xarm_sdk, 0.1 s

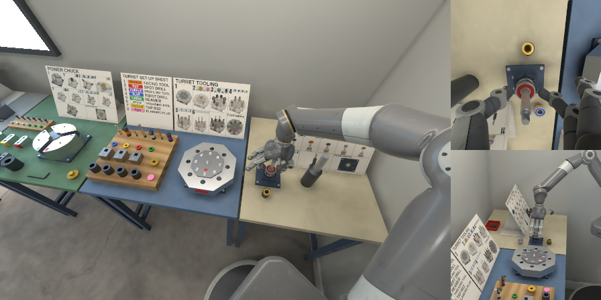R 439 373 963, 0 0 -100, -52 85 0, 49, tips 0 -37 176, 30 101 173, 0 35 178, -30 103 172. Base. Head 46 52. Camera -7 211 1637, 43 44 -79, 72 -70 0
arm.set_servo_cartesian([439.4, 372.8, 963.4, 179.7, 0.0, -148.4])
arm.set_gripper_position(274)
arm.move_thumb(0.0, -37.5, 175.6)
arm.move_index(30.3, 101.3, 173.4)
arm.move_middle(0.0, 35.0, 177.9)
arm.move_ring(-30.3, 103.2, 172.5)
base.move(0.0, 0.0, 0.0)
head.move(45.9, 52.0)

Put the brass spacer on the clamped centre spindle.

arm.set_servo_cartesian([409.4, 354.5, 952.7, 179.0, -0.3, -144.6])
arm.set_gripper_position(287)
arm.move_thumb(0.0, -37.7, 175.6)
arm.move_index(30.3, 120.0, 160.8)
arm.move_middle(0.0, 36.4, 177.9)
arm.move_ring(-30.3, 118.3, 162.4)
